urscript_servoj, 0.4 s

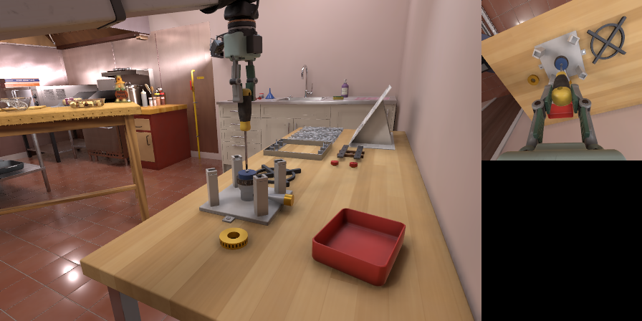R joints 16 103 188 181 0 -103 92, 827 -226 281, 0 0 -100, 95 -31 0, 32. Torso joints 638. Base. Camera 239 -508 311, 85 44 -28, 44 -90 -4
servoj([0.2837, 1.7904, 0.188, 0.181, 0.0019, -1.7910, 1.5990])
rq_move(169)
set_torso([0.638])
set_base([0.000, 0.000, 0.0000])

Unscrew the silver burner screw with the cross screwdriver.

servoj([0.2838, 1.7814, 0.188, 0.181, 0.0014, -1.7824, 1.6165])
rq_move(254)
